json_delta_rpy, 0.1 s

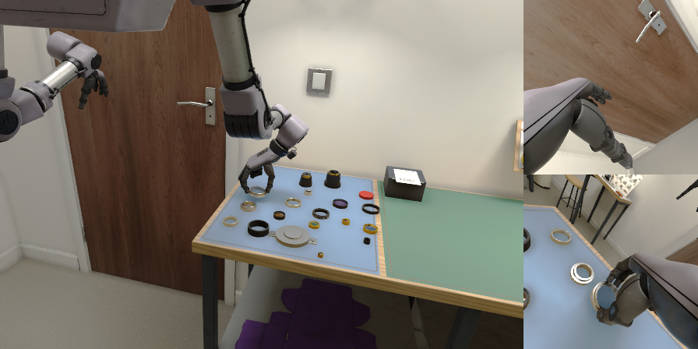R 420 -221 37, 1 0 -100, -26 96 0, 50, tips 15 15 124, 24 81 125, 5 80 125, -12 42 56, -28 39 52. L 419 354 271, 17 30 -94, -98 -2 -18, 96, tips 15 12 123, 26 -105 124, 5 -106 125, -16 -106 122, -40 -102 103. Base. Camera -592 -474 544, 89 21 -40, 25 -97 5

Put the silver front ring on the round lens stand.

{"right": {"position": {"x": -17.9, "y": -13.9, "z": 1.9}, "rotation": {"roll": -0.2, "pitch": 0.1, "yaw": 2.4}, "grip": 0.37}}
